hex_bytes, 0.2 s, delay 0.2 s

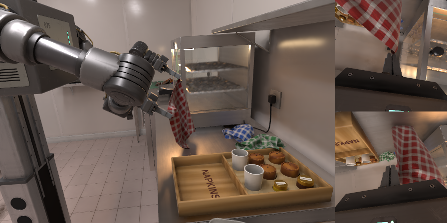R -13 262 782, 79 59 16, -21 0 98, 2. L 39 131 958, 82 58 0, 0 0 100, 1. Base. Camera 456, -2 30 95, 100 7 0

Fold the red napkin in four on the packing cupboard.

6C171076B8267F281BFFE8268317E0800800800F98800800800
